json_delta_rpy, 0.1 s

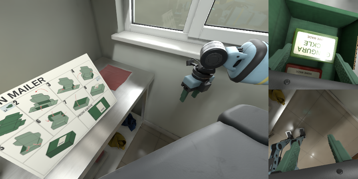R 346 -385 1023, 0 1 -100, 0 -100 -1, 60. L 164 663 961, 27 -38 -88, -81 -59 0, 87. Base. Head -22 45. Camera 146 -30 1392, 65 -27 -71, -38 -93 0

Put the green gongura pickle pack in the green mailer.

{"left": {"position": {"x": 0.0, "y": -0.5, "z": -4.4}, "grip": 0.71}}
